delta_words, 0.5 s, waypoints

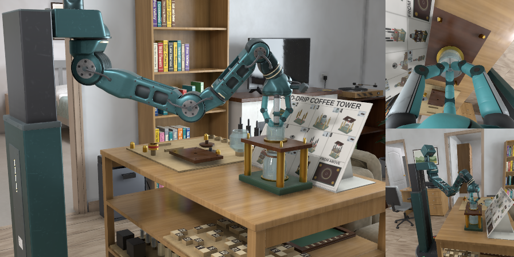R 262 253 1480, 1 100 0, -93 1 -35, 6, tips 0 -10 152, 10 6 152, -10 6 152. Base. Camera 1273, 0 18 98, 100 1 0

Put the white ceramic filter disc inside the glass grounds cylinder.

R right 0 open 2t500498500i501500500m499500500
